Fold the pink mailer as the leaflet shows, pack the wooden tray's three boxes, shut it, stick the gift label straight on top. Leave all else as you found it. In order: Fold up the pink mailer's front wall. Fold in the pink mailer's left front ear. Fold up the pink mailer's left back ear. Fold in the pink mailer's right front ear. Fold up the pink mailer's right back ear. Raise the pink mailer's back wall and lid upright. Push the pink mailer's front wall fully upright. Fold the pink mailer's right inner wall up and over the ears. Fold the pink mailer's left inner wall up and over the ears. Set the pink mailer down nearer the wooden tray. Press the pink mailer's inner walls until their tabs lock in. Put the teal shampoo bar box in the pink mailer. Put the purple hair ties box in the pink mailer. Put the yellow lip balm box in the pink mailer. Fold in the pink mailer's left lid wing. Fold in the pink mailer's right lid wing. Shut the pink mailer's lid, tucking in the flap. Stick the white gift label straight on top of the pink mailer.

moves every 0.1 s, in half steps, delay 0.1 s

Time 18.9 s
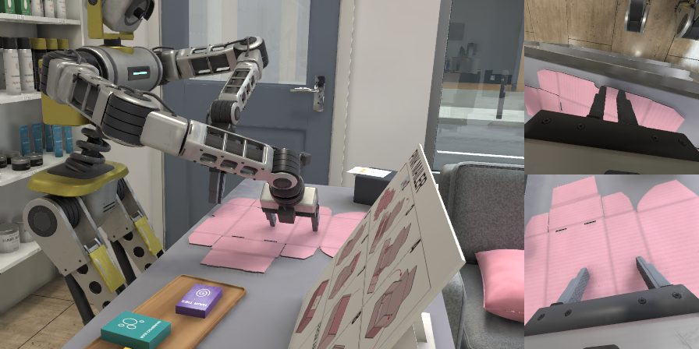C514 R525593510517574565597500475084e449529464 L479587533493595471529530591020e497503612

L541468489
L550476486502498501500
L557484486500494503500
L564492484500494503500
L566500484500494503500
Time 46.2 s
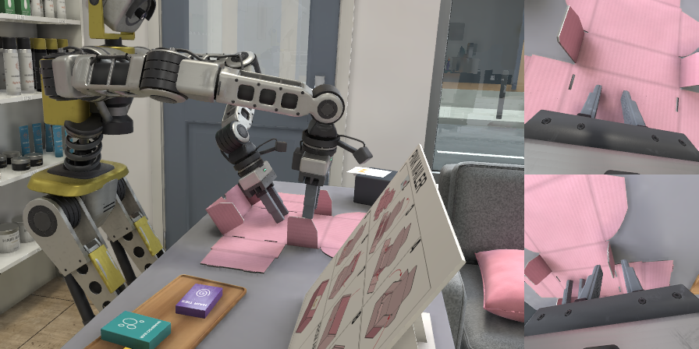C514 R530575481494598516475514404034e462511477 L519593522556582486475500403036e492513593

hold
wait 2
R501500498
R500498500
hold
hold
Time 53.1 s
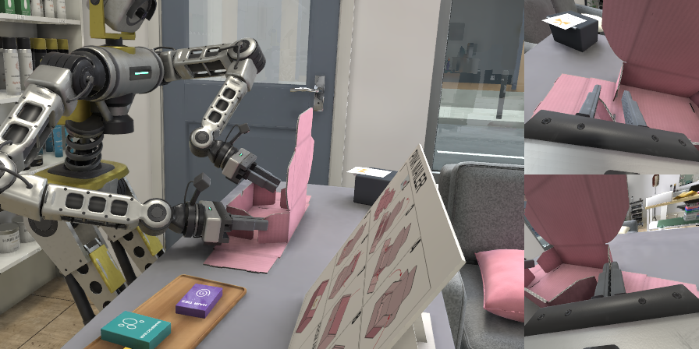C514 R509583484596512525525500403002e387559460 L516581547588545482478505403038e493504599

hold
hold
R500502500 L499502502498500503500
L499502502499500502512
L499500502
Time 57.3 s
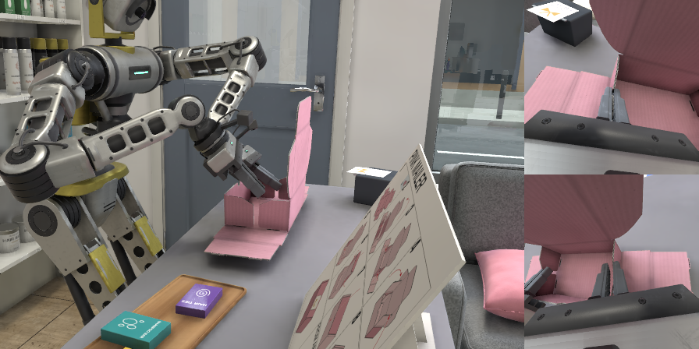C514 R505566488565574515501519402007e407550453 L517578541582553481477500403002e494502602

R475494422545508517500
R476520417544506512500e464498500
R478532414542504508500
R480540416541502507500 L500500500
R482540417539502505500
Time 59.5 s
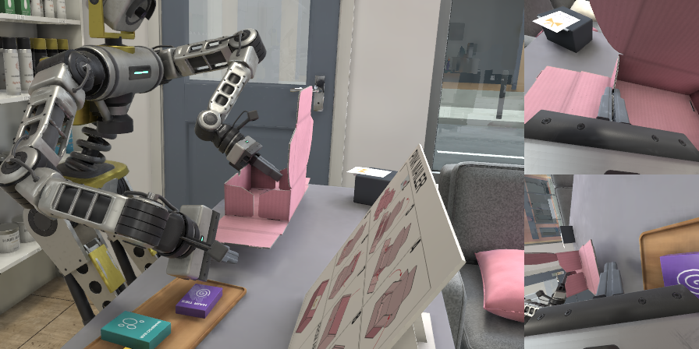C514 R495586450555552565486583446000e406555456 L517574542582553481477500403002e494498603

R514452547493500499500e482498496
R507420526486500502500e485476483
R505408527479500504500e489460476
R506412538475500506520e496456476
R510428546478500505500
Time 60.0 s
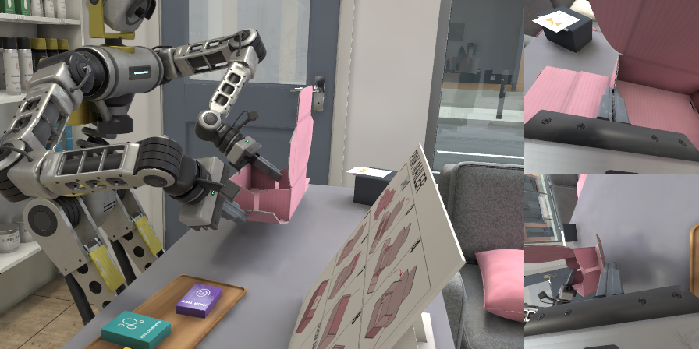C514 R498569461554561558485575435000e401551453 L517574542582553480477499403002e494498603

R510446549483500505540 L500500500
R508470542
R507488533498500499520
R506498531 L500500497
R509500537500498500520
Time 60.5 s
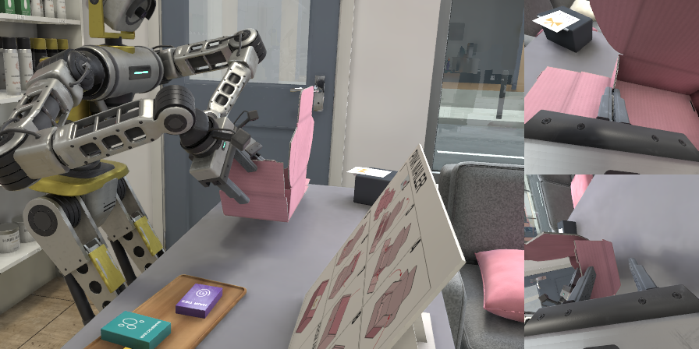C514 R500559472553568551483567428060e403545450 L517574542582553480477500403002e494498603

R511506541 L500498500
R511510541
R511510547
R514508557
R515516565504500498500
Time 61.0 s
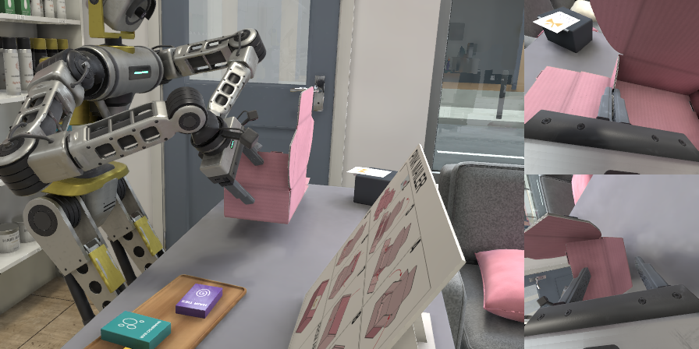C514 R503561483552568551483567428080e406548452 L517574542582553481477501403002e494498603

R515524568506500499493 L500500500
R510524551493500502500
R506522525475500506494
R503522510468500508500
R502522504468500508492
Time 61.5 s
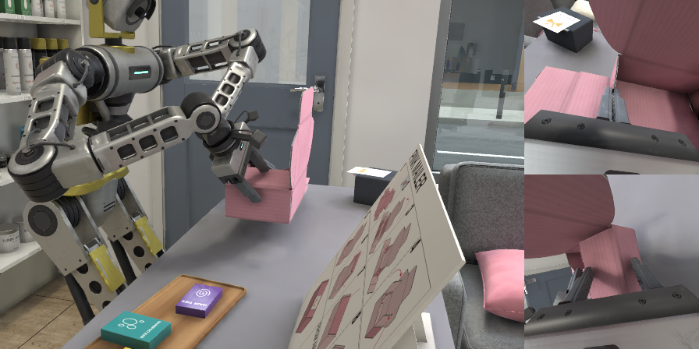C514 R506566496551574544481559422068e412551454 L517574542582553481477501403002e494498603

R500522500467500507500
R498522499465500508491
R498520496465500508500
R500518497468500508490
R499516494468500508500
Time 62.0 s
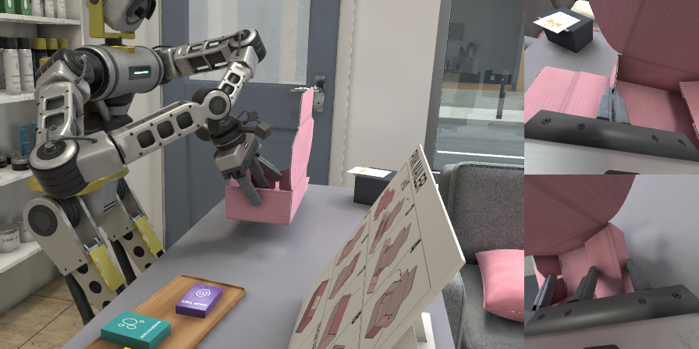C514 R506572495545588518478530407042e420550455 L517574542582554481477501403002e494498602

R497516495465500508497
R499514494460502509500
R500512497454502513509
R498512496452500513500
R499516492456500511497e546486519
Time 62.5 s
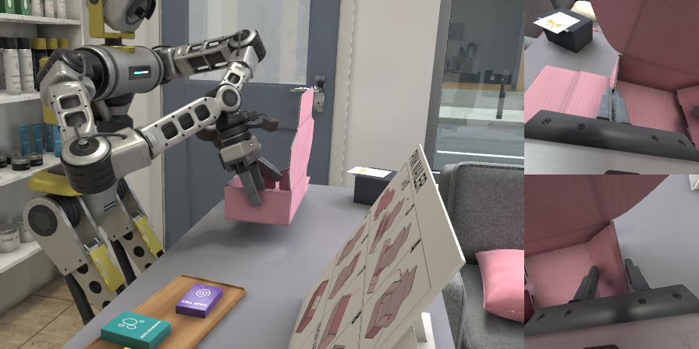C514 R506575494537592484476493403048e431549460 L517574541582553481477501403002e493498602

R499512492472502506500e528478504
R498506493488502503490e511480496
R497502490497500500490 L498498496
R498500493503498500490e491488488 L498496496
R496500492506500499490e490488487
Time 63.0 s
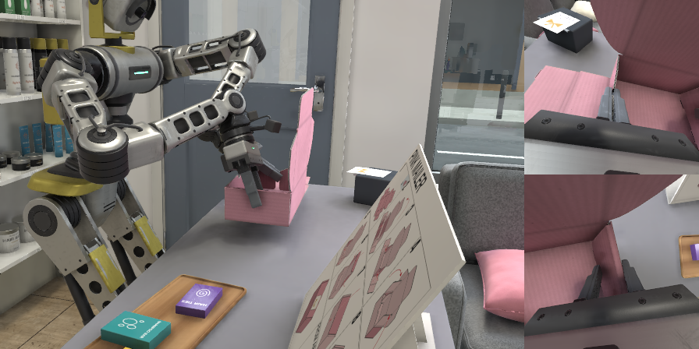C514 R505576492534589468476476406033e437544461 L517574542582553482477501403002e493498602

R496502492504500501490
R498502493511500499490
R500504497520500498490
R500504500527500495490
R499504504528500494493
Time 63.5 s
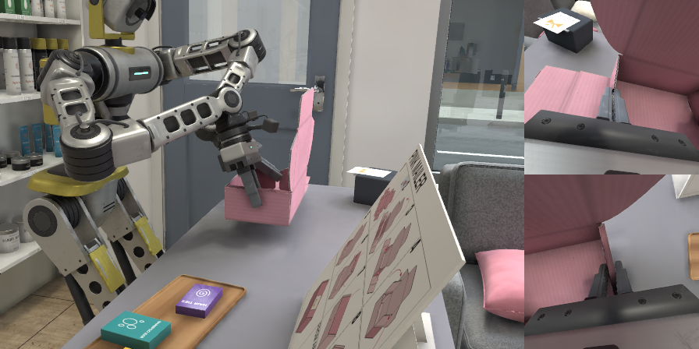C514 R505575490536591481476490403013e432543457 L517574542582554482477502403002e493498603

R499504504517500495494
R500504503504500498495
hold
hold
hold
L498496499496500502518
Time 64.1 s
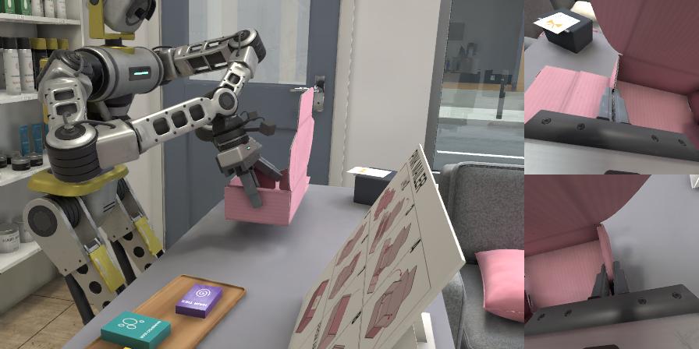C514 R505575491539592492477502403008e427543454 L517574542583553481477502403002e493498603

R500500500 L496486499493500505516
R500478500494502501500 L491438505482504516500
R503450502496500499500 L485398522469508529490e502428616
R510446503497490500500 L489402547463502534500
R517460501497480500500 L490438568462494536493
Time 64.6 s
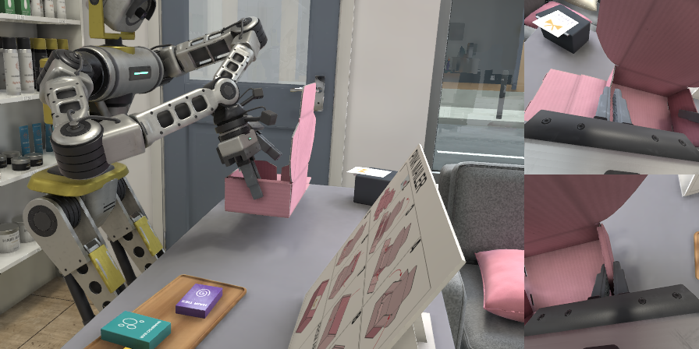C514 R505569491539592489477498403008e429541455 L515558544574560469475482405007e494489616

R524480496500474500500 L484476579461488533500
R525490497501472498500 L477500584462486532500e482528639
R517496498501482498500 L485520587465496528500e465546648
L496532589466506527500e442564661
L501540590466512527500e417580661
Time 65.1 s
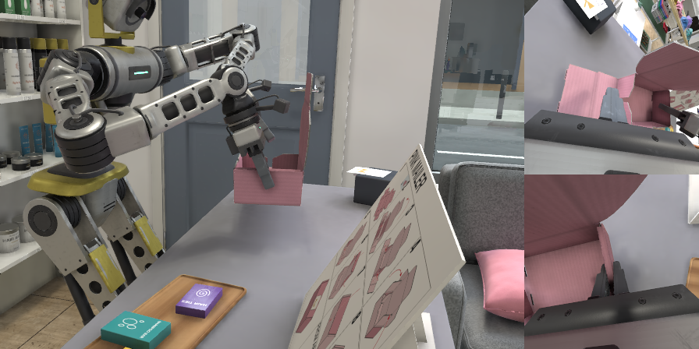C514 R510565490540592496497497400008e431538455 L511556566557566451492446417000e490492656

L502540585465512526500e400584640
L500544574466512524500e403574604
L501546564470512522500e420550567
L503552541474506513500e456530534
Re500502500 L505560509482502504500e493536505
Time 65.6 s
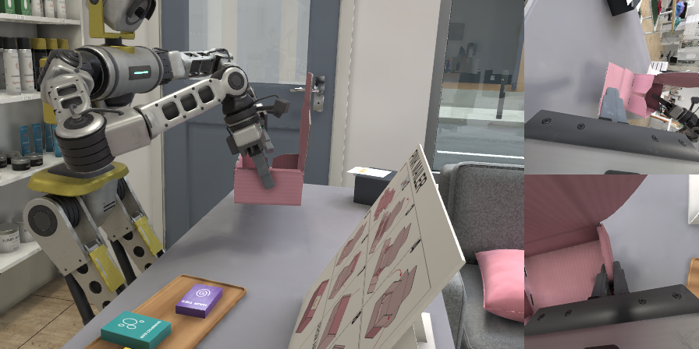C514 R510565491540591496497497400008e431538455 L512568587537558427499422438000e466511689

L499566492489502501500e509546492
R502500501 L499544492493500499500e507536495
Le501514498
L500500500
hold
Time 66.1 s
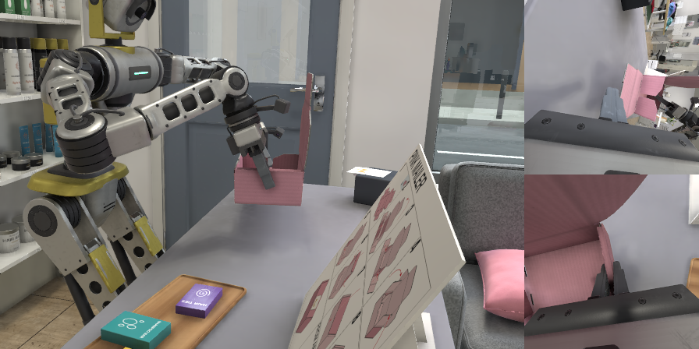C514 R510565491540592496497497400008e432538455 L512578586536551422499417445000e466520689

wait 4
L500498500
hold
hold
hold
L502514497496502502500
L505524491495502503500
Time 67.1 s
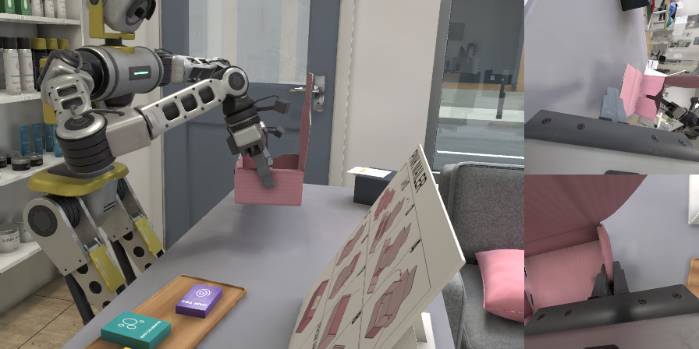C514 R510565491540592496497497400008e431538455 L512578586536552422499417444000e466519689

L502508468
L501480447503500500500e525528479
L499444456508500499500e522494485
L500416474516500500500e521454489
L500408474521500499500e532440479
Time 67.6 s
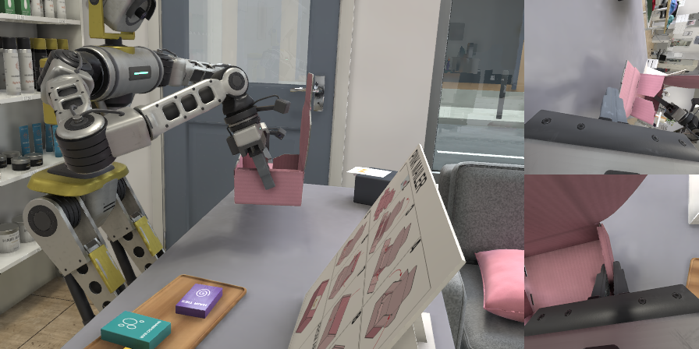C514 R510565490540592496497497400008e431538455 L513575578535553422500417444000e471523685

Re502500501 L499414466526500500520e541442464
L499428456523500500500e548448452
L499446453517500501522e546456447
L499468459508500499500
L500486467503500500520
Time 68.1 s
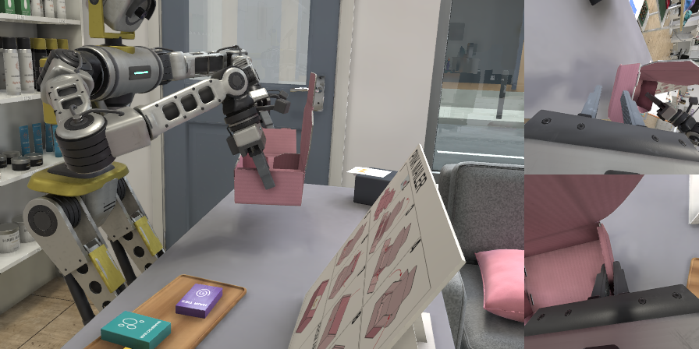C514 R510565491540592496496498400008e431538455 L512555568535567434500430429040e481508675

L500496467500500500500
L500500462498500499520
L499504459
R498498499 L499508456500500500500e526500457
R499498502 L498508450e527496453
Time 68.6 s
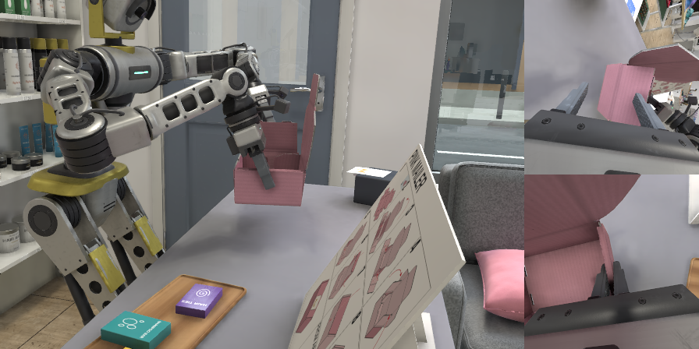C514 R510565490540592496496497400008e431538455 L512553558535567435499430428080e488508666

L499506443500500500497e529502441
L499514433497500500500e529516437
L499522430496500499495e527520437
L498522450508500499500e521502435
L497520475523500500496e514476440
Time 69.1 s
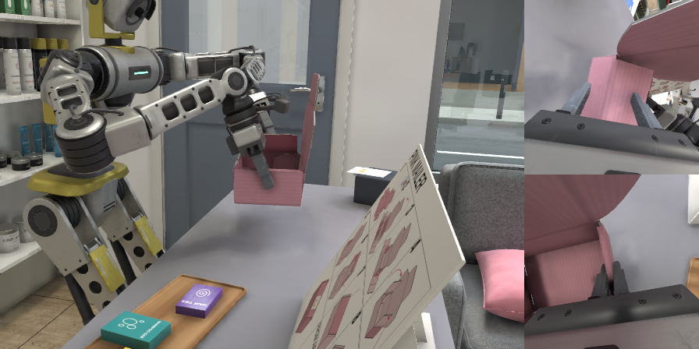C514 R510565490540592496497497400008e431539455 L512557542535566434499430429072e496510650

L499520489531502499500
L498522496534502499493
L500522500536500500500
L499522502536500500491
L500518503536500500500
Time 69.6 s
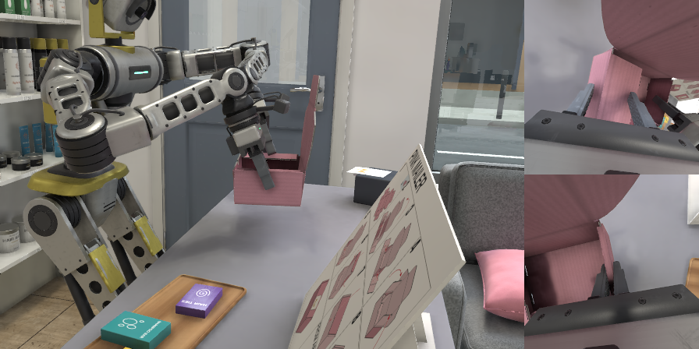C514 R510565491540591495497496400008e431538455 L512562538535581454498451413061e498503634

L499518504534500499489
L499518507534500499500
L499516507536502500497
L502514507542500498500
L502512504548500497509
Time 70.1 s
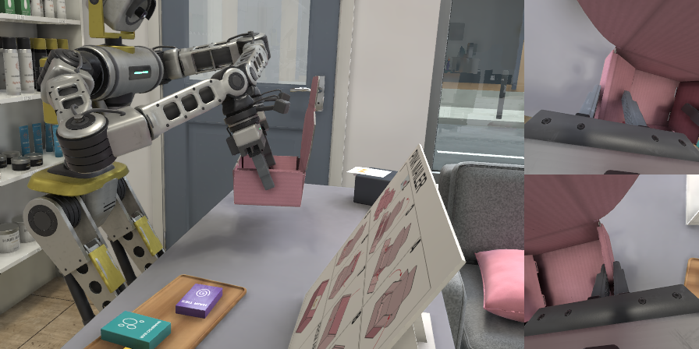C514 R510565491540591494497495400008e432538455 L511566540536592482498482402038e497498619

L499514504550500498500
R500498500 L499518507546500500500
L500512510530500501497
L501504508513500500486
L501500508
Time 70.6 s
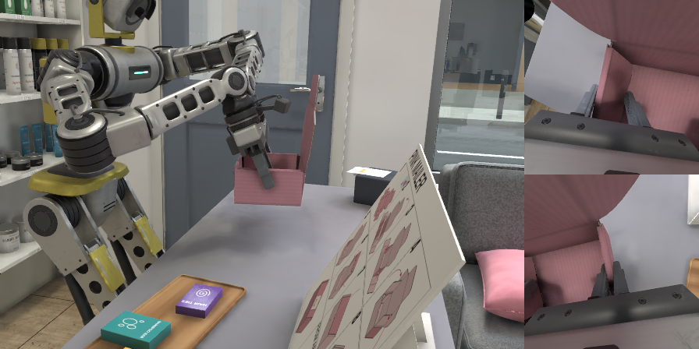C514 R510565491540591496497497400008e432538455 L511570541536591519497521402046e493499600

L499498507497500500490e500486513
L500498510496500499490e502488517
L500498510496500499490
L501498506487500500490
L500500500479500501491
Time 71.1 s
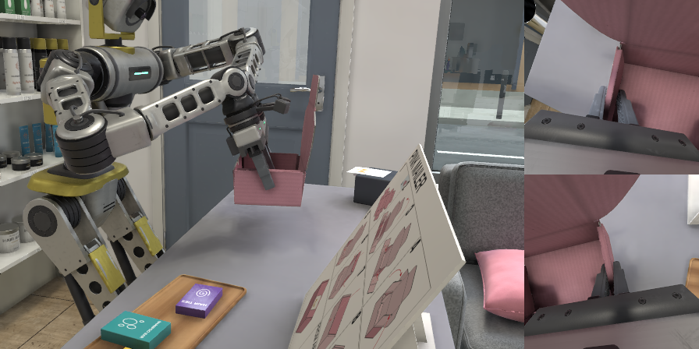C514 R510565490540591496497497400008e431539455 L511569544537592516497519402018e493497603

L501502498472500501500
L501504498474498500493
L500504500484498500495
L500502500
hold
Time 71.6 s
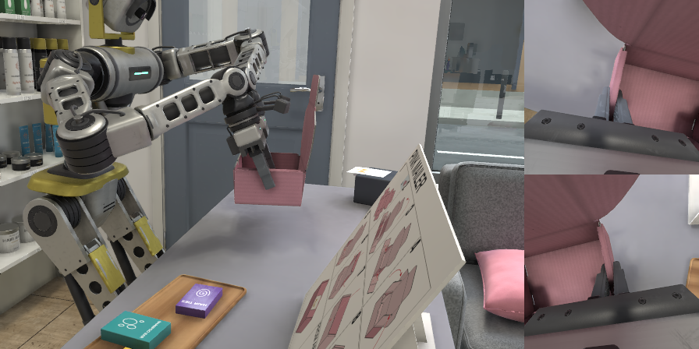C514 R510565491540591495497496400008e432539455 L512569543536593495497496400009e496497615

hold
hold
R498500499 L500502500 B500500502
B493500509
R500498500 B480500522
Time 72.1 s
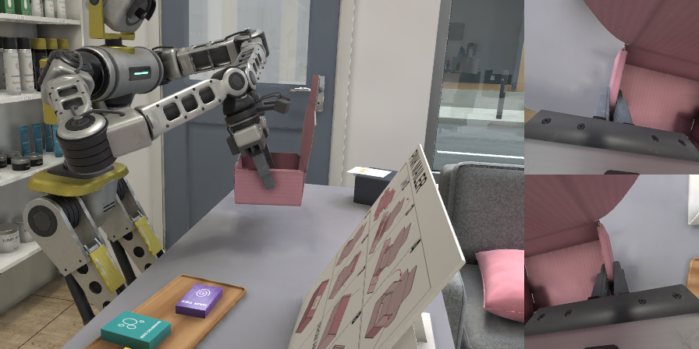C514 R510565491540591496497497400008e432539455 L511569543536593496498496400008e496497615

B466499537
R496494505 B454498550
L500500503 B445497559
L500500503 B441497565
R499496502 B440497567
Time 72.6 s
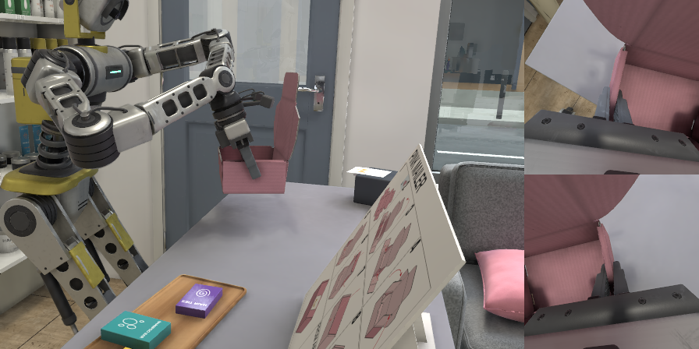C514 R501565515540592502514496401008e430539464 L493569566536593502515496401008e470497632

B442496564
B449497557
B459498546
B471499533
B484499518
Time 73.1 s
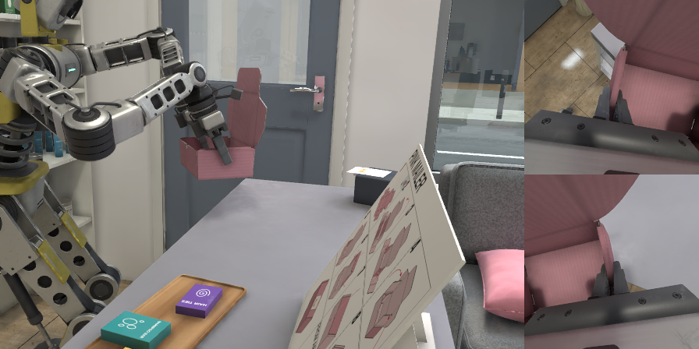C514 R484565541539591511535496406008e425539477 L465569590535593509535496407008e427497650

R501500496 L502502497 B492500502
B490500487
L500502500 B485500480
B486500484
hold
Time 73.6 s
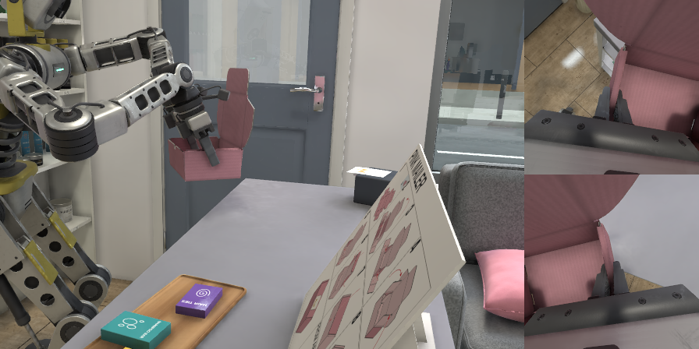C514 R476565536539591510533496406008e417539476 L459569586536593509533496406008e419497648

B498501499
B499500499
B498500497
B496500496
B495500495
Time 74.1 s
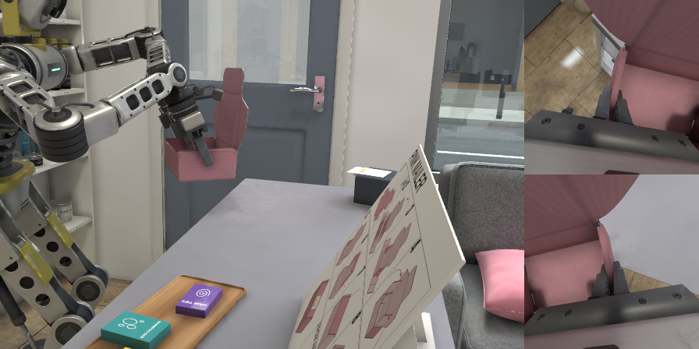C514 R474565535539591510532496405008e414539474 L457569584536593508532496405008e418497646

B494500494
B494500493
B493500492
B493500491
B492500491
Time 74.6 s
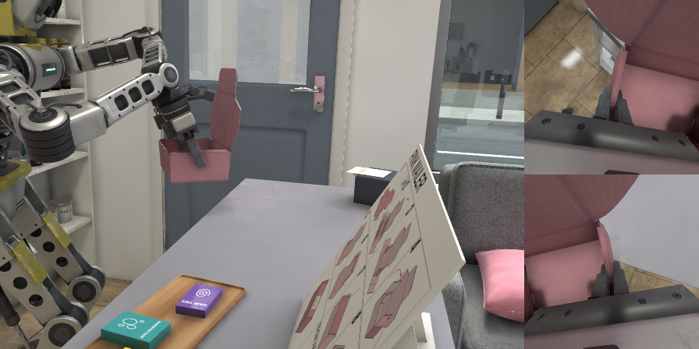C514 R470565531539591509529496404008e408539472 L454569581536593507530496405008e417497644

B491500490
B490500490
B490500489
B490500488
B490500488
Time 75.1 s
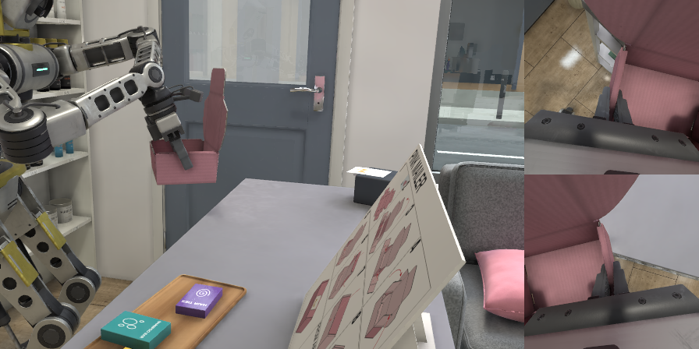C514 R463565525540591507526496403008e399539469 L449569576536593506526496404008e414497640

B490500488
B489500488
B489500488
B489501488
B490501488
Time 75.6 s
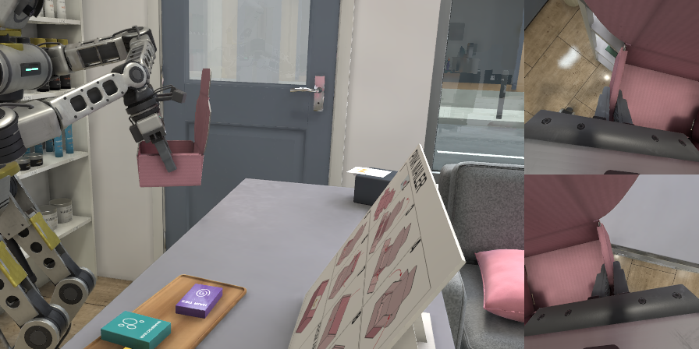C514 R455565519540591505521496402008e388539466 L443569570536593504522496402008e411497636

B490500488
B490500489
B490500489
R499498502 B491500490
B491500490
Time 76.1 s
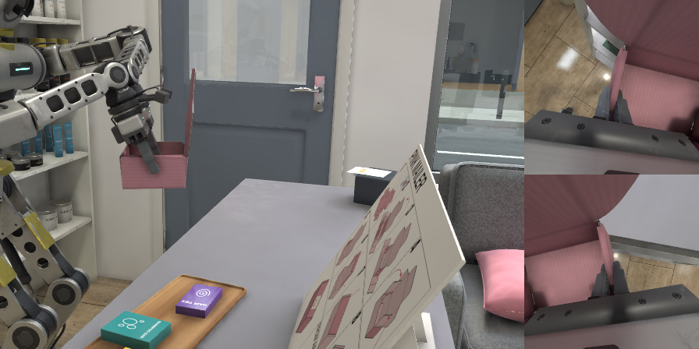C514 R447565514540591503517496401008e378539463 L438569565537593503517496402008e408497633

B492500491
B493500492
B493500493
B494500493
B495500494
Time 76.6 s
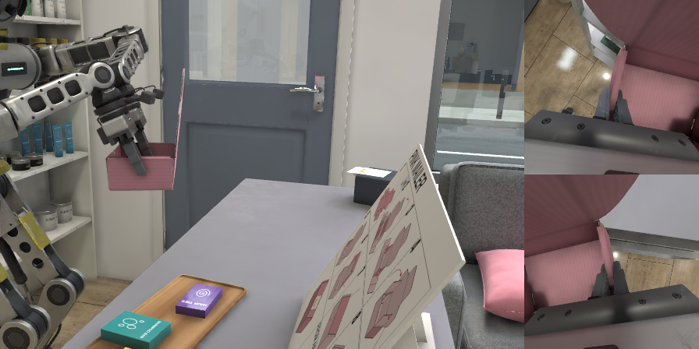C514 R441565510540591502514496401008e370539462 L433569562537593502514496401008e406497630

B496500495
B496500496
B497500497
hold
hold
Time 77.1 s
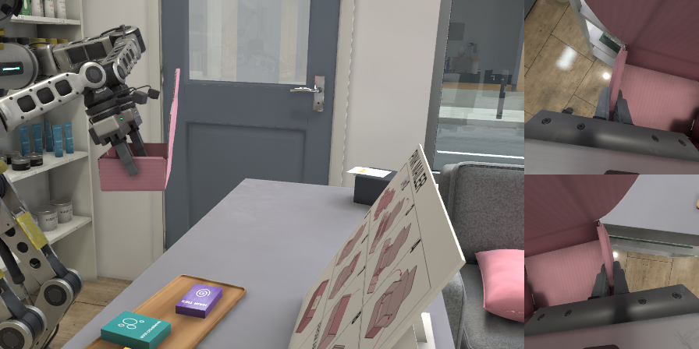C514 R438565508540591502512496401008e365539461 L431569560537593501513496401008e405497629

hold
hold
R500500500500500500500 L500500500500500500500
R500500500
hold
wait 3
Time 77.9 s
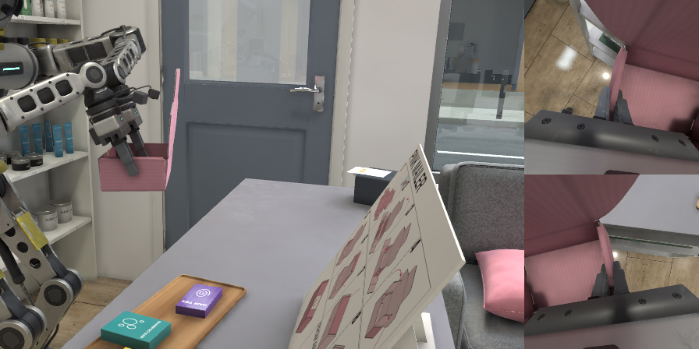C514 R438565508540591501512496401008e366539461 L431569560537593501513496401008e405497629

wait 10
B504500494
B511500482
B519499469
R501502498 L502502497 B527499457
R500500497 B534499446
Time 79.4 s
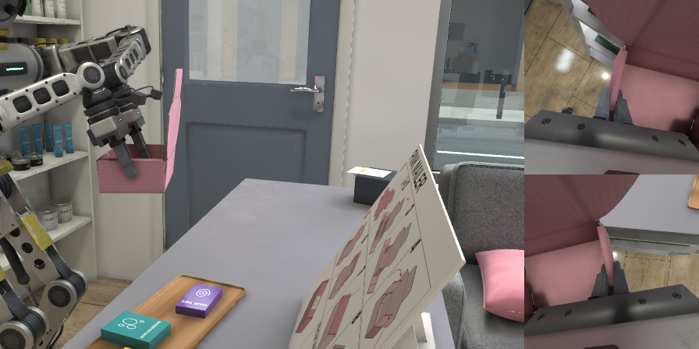C514 R438565502540591499507496400008e364539458 L434569554537593499508496400008e412497624

B539498437
L500500500500500500500 B542497430
R498500499 L498500499 B545497426
B546497425
B545497427
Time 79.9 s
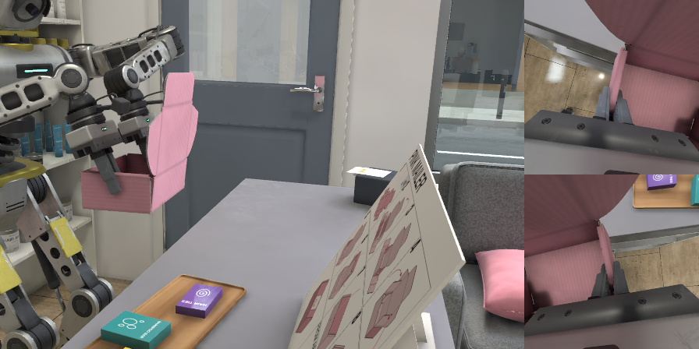C514 R438565470539591489483496402008e355539446 L446569522535593490483496401008e441497595

B542497431
L500500500 B538497437
B533498445
B527499456
B520500468
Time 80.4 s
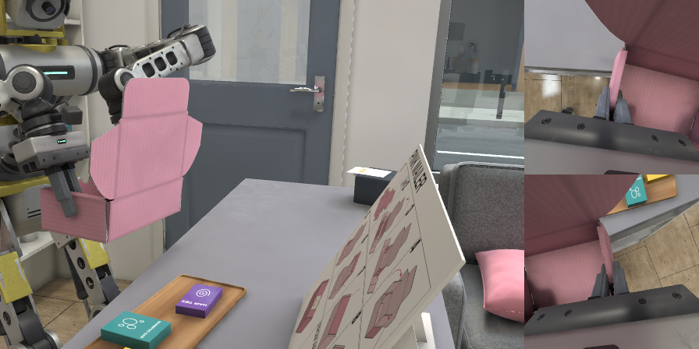C514 R430565438535591480459496409008e343539436 L451569486532593482459496409008e464497559

R500498503 B512500481
L500498503 B506500495
R502498504 L502498504 B511500512
B526500530
R507502498 L506504499 B542501546
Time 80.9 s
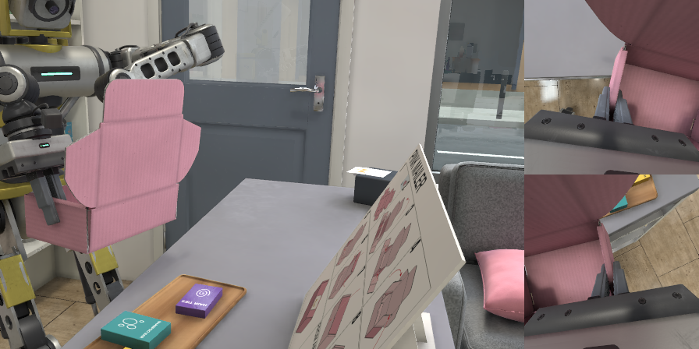C514 R429565431534591478454496411008e343539432 L453568478531593480455496411008e470497549

R507504498 B551503556
B554503559
B550503555
B541502544
B526501529
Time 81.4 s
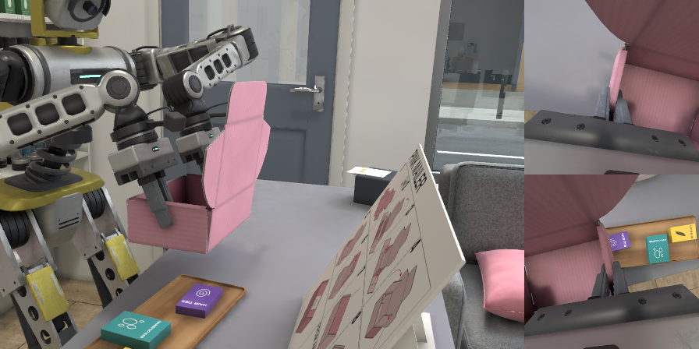C514 R475565432538592485473496404008e390539416 L489569482534593486473496404008e491497556

hold
R493496499
hold
hold
R503502500 L503502500
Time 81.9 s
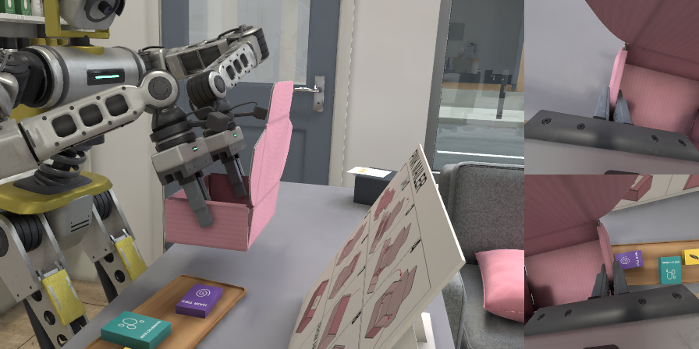C514 R485565434538591487478496403008e402539414 L497569485535593488478496403008e496497558

hold
hold
R493522525501508498508 L507520521501508498500
R486546550504516498500 L515542542502516497500
R483556560504518498500 L518550552504520498500
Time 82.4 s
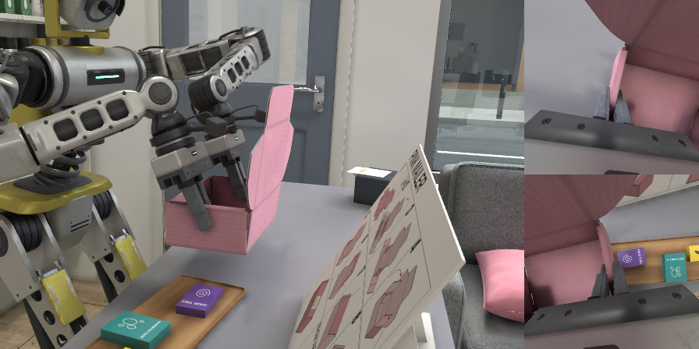C514 R484569437539591486473497404009e402540414 L498572488535593487474497404008e496498560

R483554560504518498500 L516550551504520498500
R483556560504518498500 L514550550502518497500
R484554559504518498508 L514548547502516497500
R490540538 L511536529503512500500
R496526512500504500510 L505524509
